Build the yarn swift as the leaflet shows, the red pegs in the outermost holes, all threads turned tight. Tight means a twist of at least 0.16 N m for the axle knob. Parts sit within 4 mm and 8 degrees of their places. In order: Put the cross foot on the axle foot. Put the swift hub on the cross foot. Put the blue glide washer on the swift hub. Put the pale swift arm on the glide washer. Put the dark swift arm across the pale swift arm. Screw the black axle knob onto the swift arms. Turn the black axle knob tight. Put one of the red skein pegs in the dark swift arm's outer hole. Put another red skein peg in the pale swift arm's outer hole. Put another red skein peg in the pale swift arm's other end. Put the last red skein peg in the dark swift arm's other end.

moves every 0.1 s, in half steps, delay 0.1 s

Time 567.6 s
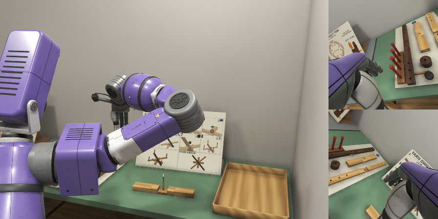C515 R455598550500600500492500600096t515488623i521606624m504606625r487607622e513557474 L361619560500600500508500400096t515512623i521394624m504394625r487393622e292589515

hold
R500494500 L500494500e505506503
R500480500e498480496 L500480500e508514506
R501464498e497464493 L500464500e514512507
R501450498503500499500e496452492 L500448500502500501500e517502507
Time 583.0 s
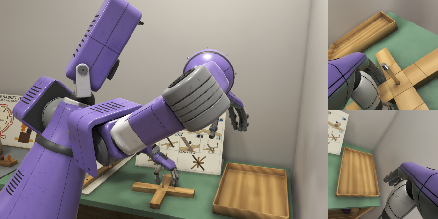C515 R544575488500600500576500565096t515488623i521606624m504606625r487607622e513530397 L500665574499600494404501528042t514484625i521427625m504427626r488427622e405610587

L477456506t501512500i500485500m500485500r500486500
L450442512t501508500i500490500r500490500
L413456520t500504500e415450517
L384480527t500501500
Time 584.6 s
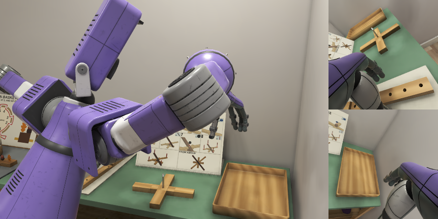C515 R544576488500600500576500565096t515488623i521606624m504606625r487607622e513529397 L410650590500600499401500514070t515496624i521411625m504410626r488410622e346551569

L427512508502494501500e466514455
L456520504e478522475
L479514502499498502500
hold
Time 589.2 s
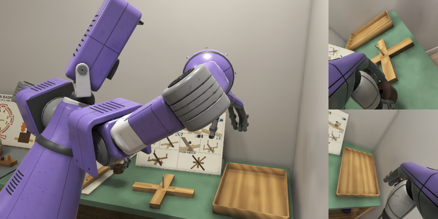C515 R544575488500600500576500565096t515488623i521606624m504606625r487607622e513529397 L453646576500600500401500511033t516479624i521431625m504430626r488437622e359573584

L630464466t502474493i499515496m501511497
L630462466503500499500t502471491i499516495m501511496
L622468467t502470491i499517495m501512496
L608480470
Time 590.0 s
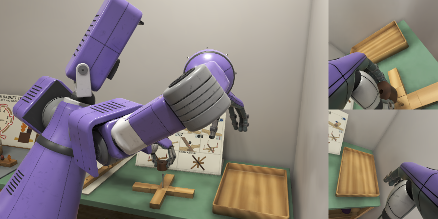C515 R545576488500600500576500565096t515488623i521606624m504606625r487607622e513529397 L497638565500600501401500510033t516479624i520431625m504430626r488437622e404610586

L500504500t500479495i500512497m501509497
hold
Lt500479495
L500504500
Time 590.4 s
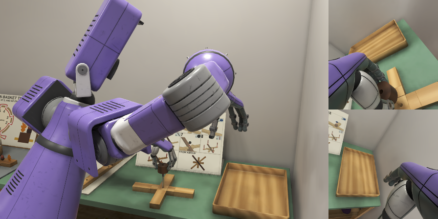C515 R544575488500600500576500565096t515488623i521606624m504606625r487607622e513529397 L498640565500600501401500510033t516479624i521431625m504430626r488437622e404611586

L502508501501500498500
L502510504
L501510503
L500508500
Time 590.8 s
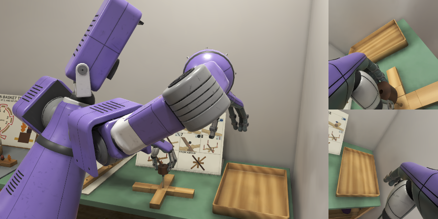C515 R544575488500600500576500565096t515488623i521606624m504606625r487607622e513529397 L498642565501600501401501510034t515480624i521431625m504430626r488437622e403612586

L500508500
L500508500
L500510500
L500508500
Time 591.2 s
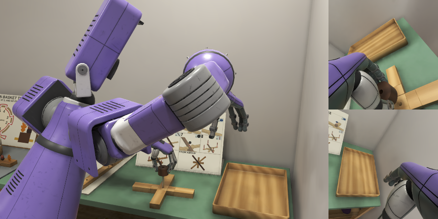C515 R544575488500600500576500565096t515488623i521606624m504606625r487607622e513529397 L498644565501600501401501510034t515480624i521431625m504430626r488437622e403612585

hold
L500502500
hold
hold
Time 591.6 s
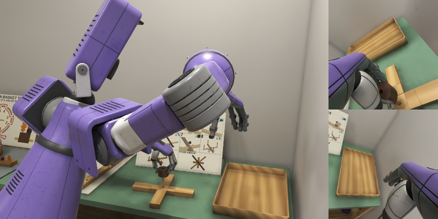C515 R544575488500600500576500565096t515488623i521606624m504606625r487607622e513529397 L498645565501600501401501510034t515480624i521431625m504430626r488437622e403613585

L500506500
L501514498501500503500
L501522498
L500528500
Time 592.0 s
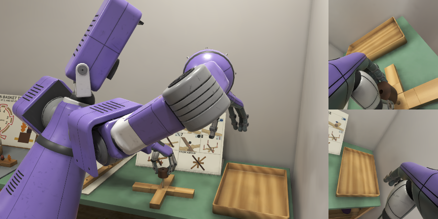C515 R544575488500600500576500565096t515488623i521606624m504606625r487607622e513529397 L498646565500600501401500510034t515480624i521431625m504430626r488437622e403613585

L500532500
L500532500
L500528500
L500526500t502479495
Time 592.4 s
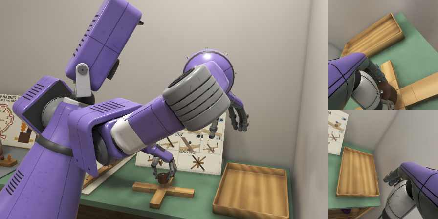C515 R544575488500600500576500565096t515488623i521606624m504606625r487607622e513529397 L498652565500600501401499510034t515480624i521432625m504430626r488437622e402615583

L500522500
L500520500
L500516500
L500512500
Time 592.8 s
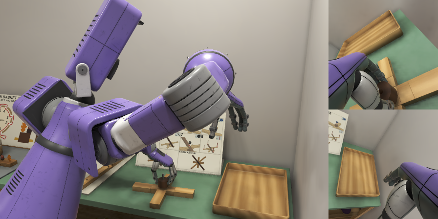C515 R544575488500600500576500565096t515488623i521606624m504606625r487607622e513529397 L498657565500600501401500510034t516480624i521432625m504430626r488437622e401617582

L500508500
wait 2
Lt501483496i499510497m500508497
Lt500494499i500503499m500503499
L500500500t500501500i500499500m500499500
Lt500501500i500499500r500498500
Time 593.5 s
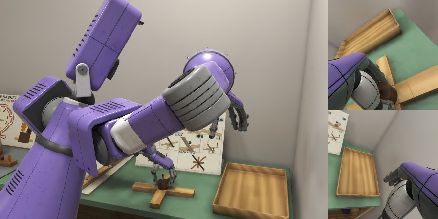C515 R544575488500600500576500565096t515488623i521606624m504606625r487607622e513529397 L498659565500600502401500510035t516481624i521431625m504430626r488437622e401617581

L500498500t500502500i500498500m500498500r500497500
L500496500t500502500i500498500m500498500r500496500
L500488500t500505500i500493500m500493500r500493500
L500480500t500509500i500489500m500489500r500487500
L500468500i500489500m500489499r500483500
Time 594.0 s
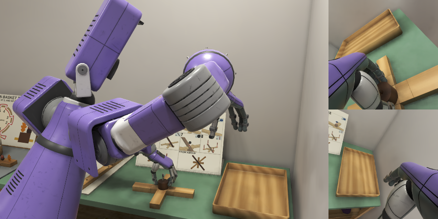C515 R544575488500600500576500565096t515488623i521606624m504606625r487607622e513529397 L498658565500600502401500510042t516484624i521427625m504426626r488432622e401617582

L500458500t500504500r500488500
L500452500r500493500
L500454500
L500460500
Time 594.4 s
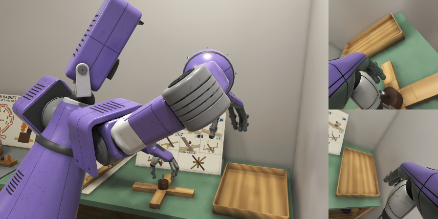C515 R544575488500600500576500565096t515488623i521606624m504606625r487607622e513529397 L498651565500600502401500510060t515491624i521417625m504416625r488417622e402615583

L500472500
L501486503
L500494500
hold
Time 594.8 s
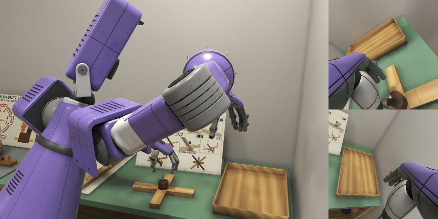C515 R544575488500600500576500565096t515488623i521606624m504606625r487607622e513529397 L498644565500600502401500510060t515491624i521416625m504415625r488415622e403613585

hold
Li500499500
Lt499502500i499496500m500505499r500501500
Lt499509501i497489501m501521490r500516495
Lt500516500i496484500m501534472r501538477
Lt500518499i495486499m502533457r502540458
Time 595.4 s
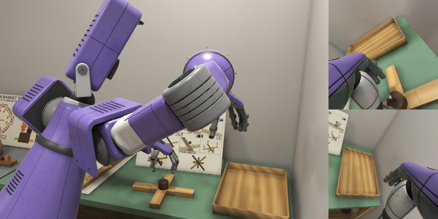C515 R544575488500600500576500565096t515488623i521606624m504606625r487607622e513529397 L498644565500600502401500510062t515494625i520411626m504423622r488420621e403613585

Lt501512498i498490498m499517465r503526455
Lm501507479
Li498497499
Lt500501500m501502496r500500494
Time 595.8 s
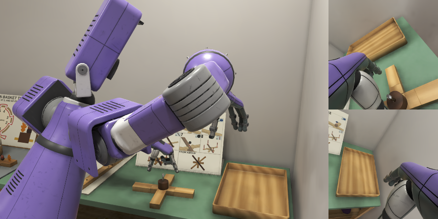C515 R544575488500600500576500565096t515488623i521606624m504606625r487607622e513529397 L498644565500600502401500510071t515512623i517396624m505455579r490461572e403613585

L497500505500498500500t500498501i499503501r500499496
L481500524500490500500t500492501i500509501m500500498
L462500549500480500500t500488501i500511501
L441504571500466500500t500488501i500512499e424470511
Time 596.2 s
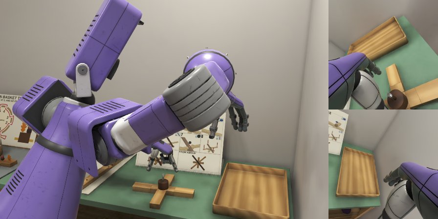C515 R545575488500600500576500565096t515488623i521606624m504606625r487607622e513529397 L496644567500600502400500507066t516509624i515399625m506457575r490460566e401612585

L426508590498454499500t500490497i500512490
L418510602498448499500t499490491i500514484
L413512605500444500500t500487483i501511485
L413514605500444500500i500503492
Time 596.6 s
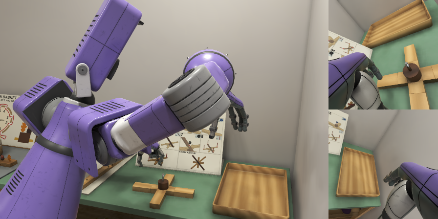C515 R544575488500600500576500565096t515488623i521606624m504606625r487607622e513530397 L482645585500600500403500477041t516493622i515418616m506456574r490460566e384605586

L413514605500444500500i500503497
L413514610500442500500t500496496i500502499
L413512610502442501500t500497500i501503498r500500499
L416512612499442502500t500499499i500501500
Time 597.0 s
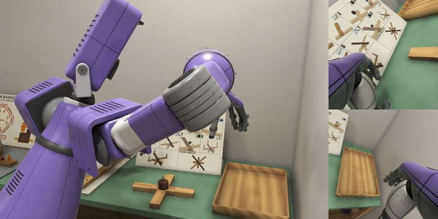C515 R544575488500600500576500565096t515488623i521606624m504606625r487607622e513530397 L463648607500600500420500440028t516484607i516424608m506456574r490460566e369594585

L422512614500444500500t500499500
L427512617500444500500
L431512622502442501500r500500501e509506504
L440512626502442501500
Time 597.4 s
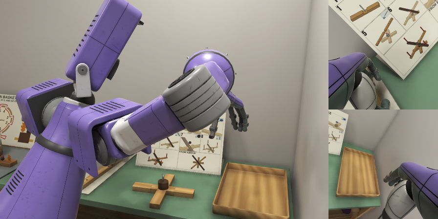C515 R544575488500600500576500565096t515488623i521606624m504606625r487607622e513530397 L446650630500600500450500413026t516482607i516425608m506456574r490460565e364588584

L448510632502444501500
L460510633500450500500
L471510631502460501500
L478516616502478501500
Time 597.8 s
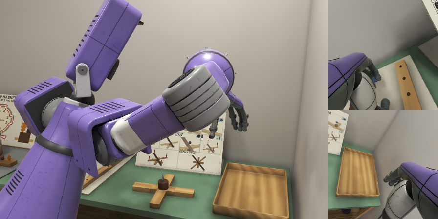C515 R544575488500600500576500565096t515488623i521606624m504606625r487607622e513529397 L434652658501600499489499401026t516481607i516425608m506456574r490460566e373596586

L483520600502492501500
L489524570
L495526543
L501518520
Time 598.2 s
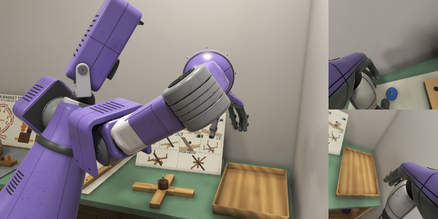C515 R544575488500600500576500565096t515488623i521606624m504606625r487607622e513529397 L430656678501600499499499400026t516481607i516425608m506456574r490460566e390601590

hold
hold
hold
L498514499
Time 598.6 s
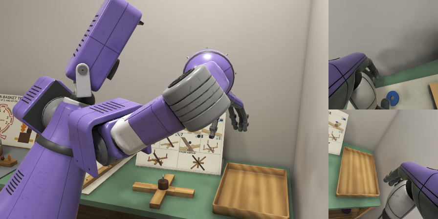C515 R544575488500600500576500565096t515488623i521606624m504606625r487607622e513529397 L430658681500600500499500400026t516481607i516425608m506456574r490460566e394601591

L497526498502500501500
L497536498
L498538499
L500536500
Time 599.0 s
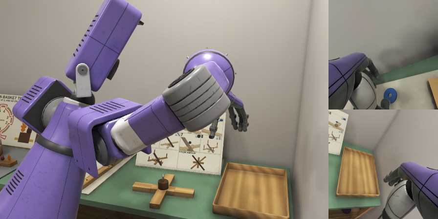C515 R544575488500600500576500565096t515488623i521606624m504606625r487607622e513529397 L429662681500600500499500400026t516481607i516425608m506456574r490460566e394603590

L500528500
L500516500
L500510500
L502506501
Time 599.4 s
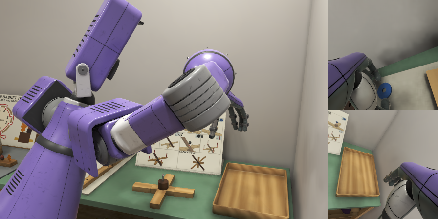C515 R544575488500600500576500565096t515488623i521606624m504606625r487607622e513529397 L429669681500600500499500400026t516481607i516425608m506456574r490460566e397604589

hold
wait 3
L498502499
hold
Lt501501499
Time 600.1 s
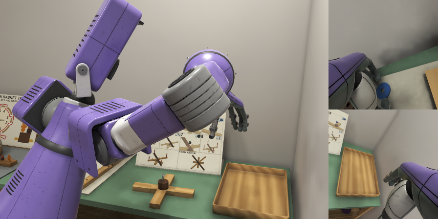C515 R544575488500600500576500565096t515488623i521606624m504606625r487607622e513529397 L429670681500600501499501400025t516481607i516425607m506456574r490460566e398605589

L500504500
Lt500501500i500499500
L500502500
Li500499501
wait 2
Lt500495500i500504501
Li500505500
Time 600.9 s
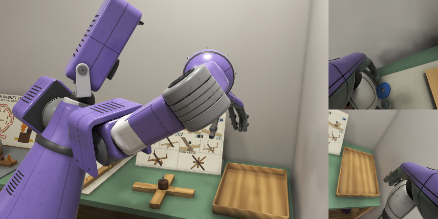C515 R544575488500600500576500565096t515488623i521606624m504606625r487607622e513529397 L429670681500600501499501400026t516482606i516425607m506456574r490460566e398605589

hold
Li501505500
Li500505500
Lt500501500
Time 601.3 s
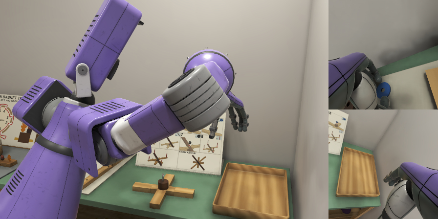C515 R544575488500600500576500565096t515488623i521606624m504606625r487607622e513529397 L429670681500600501499501400019t516477606i517430607m506456574r490460566e398605589

Lt500504500i500504500
Li501504500
L500502500i500504500
Li500504501
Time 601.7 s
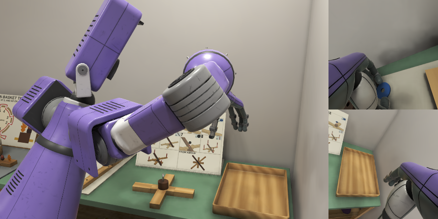C515 R544575488500600500576500565096t515488623i521606624m504606625r487607622e513529397 L429670681500600500499500400019t516479606i518435607m506456574r490460566e398605589

Li500504501
Li500504500
L501504498i500505500
Li501505500
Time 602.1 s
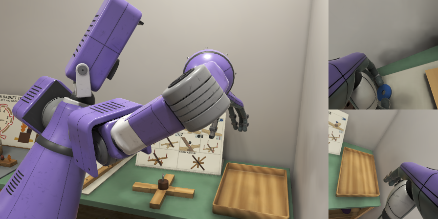C515 R544575488500600500576500565096t515488623i521606624m504606625r487607622e513529397 L429670681500600501499501400018t516481606i518439608m506456574r490460566e398605589

Lt500499500i500501500
Lt500496499i500502498m500500498r500500498
L500504500t500495499i500502498m500500497r500500497
Lm500500497r500500497
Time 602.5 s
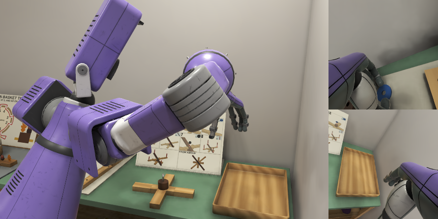C515 R544575488500600500576500565096t515488623i521606624m504606625r487607622e513529397 L429670681500600501499501400017t516480606i518440608m506456573r490460565e398605589

Lt500497499m500500497r500500497
Lt500498499i501505498m500500497r500500497
hold
L500500500m500500497r500500497
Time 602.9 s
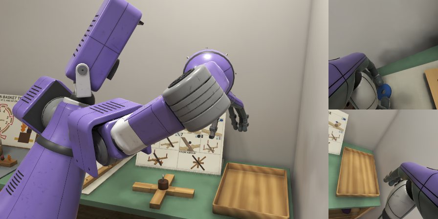C515 R544575488500600500576500565096t515488623i521606624m504606625r487607622e513529397 L429670681500600500499500400016t517479607i518438608m506456569r490460561e398605589

L500496500
L500490500m500500497r500499498
L499482502
L500474500
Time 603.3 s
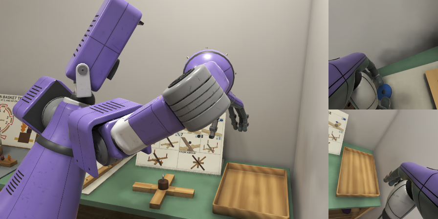C515 R544575488500600500576500565096t515488623i521606624m504606625r487607622e513529397 L429668681500600500499500400016t517479607i518438608m506456566r490459559e397604589

L500470500m500499499r500499499
L512470479
L534476443
L553480408
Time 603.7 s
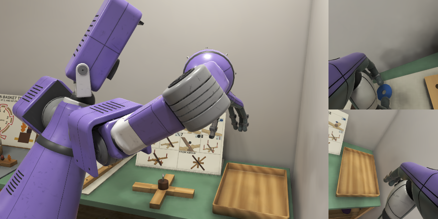C515 R544575488500600500576500565096t515488623i521606624m504606625r487607622e513529397 L431662678500600501499501400017t517479607i518439608m506455564r490458558e393603589

L564480393
L568480387
L568480387e484506491
L570480383e497508493
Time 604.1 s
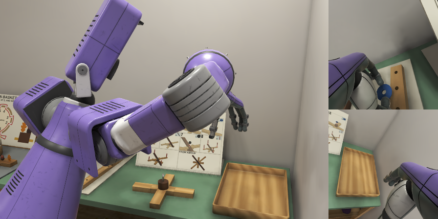C515 R544575488500600500576500565096t515488623i521606624m504606625r487607622e513529397 L444658656500600501499501400017t517479607i518439608m506455564r490458558e383606586

L568480387e513516495
L570480383e526526494
L568480387497502501500e536530493
L568480387497510501500e541528494
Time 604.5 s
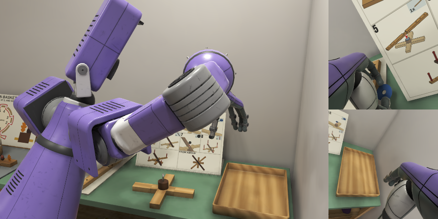C515 R544576488500600500576500565096t515488623i521606624m504606625r487607622e513529397 L458654632500600501499501400017t517479607i518438608m506455564r490458558e384609584

L568478387497524501500e538522494
L570478383497540501500e535518495
L569478385499552502500e532514495
L570480388499556502500e534512497
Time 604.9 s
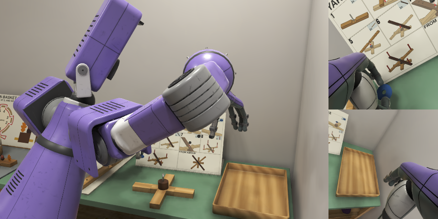C515 R544575488500600500576500565096t515488623i521606624m504606625r487607622e513529397 L473649608500600501478501402017t517479607i518438608m506455564r490458558e392614583

L570480388497560501500e538510497
L569478385497560501500e546510497
L568480384497560501500
L565486392498556499500
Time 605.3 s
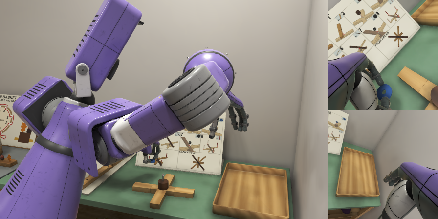C515 R544575488500600500576500565096t515488623i521606624m504606625r487607622e513529397 L485645588499600500445500417017t517479607i518438608m506455564r490458558e400616582

L557500406498548499500
L541516433498534499500
L521530466498520499500
L505530489498510499500
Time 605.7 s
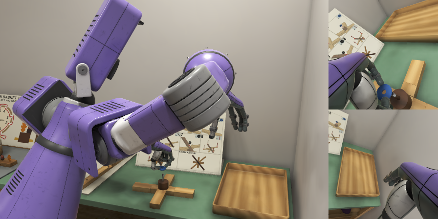C515 R544575488500600500576500565096t515488623i521606624m504606625r487607622e513529397 L498646568499600500419500441017t517479607i518438608m506455564r490458558e410619580

hold
L500504500
hold
hold
L501500503495500497500
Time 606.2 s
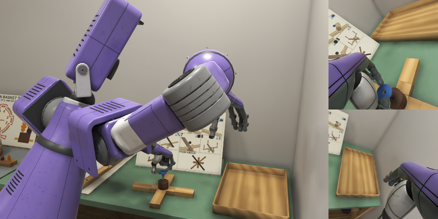C515 R544575488500600500576500565096t515488623i521606624m504606625r487607622e513529397 L498649567500600500417499444017t517479607i518438608m506455564r490458558e409620579

L501500503490500493500
L501500503487500491500
L501500503487500491500
L502500501488500492500t499498498
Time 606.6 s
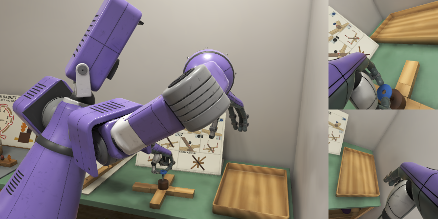C515 R544575488500600500576500565096t515488623i521606624m504606625r487607622e513529397 L498649568504600493417500444017t517479607i518438608m506455564r490458558e406620579

L502500501490500493500
hold
hold
hold
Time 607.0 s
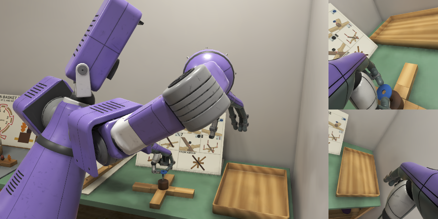C515 R544575488500600500576500565096t515488623i521606624m504606625r487607622e513529397 L499649567508599487417499444017t516479606i518438608m506455564r490458558e403620579

L500500500501498498500
L498502499502500497500
L498502499502500497500e493496503
L498504499
L500506500
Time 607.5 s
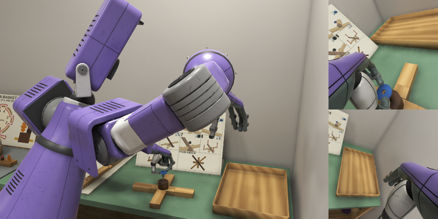C515 R544575488500600500576500565096t515488623i521606624m504606625r487607622e513529397 L498649567509599488417501444017t516479606i518438608m506455564r490458558e402620579

L500512500
L500512500
L500510500
L500510500
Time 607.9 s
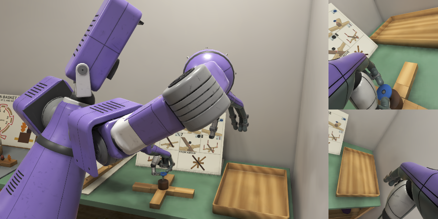C515 R544575488500600500576500565096t515488623i521606624m504606625r487607622e513529397 L498651567510599488417502444017t516479606i518438608m506455564r490458558e402621579

L500510500
L500512500
L500512500
L500512500
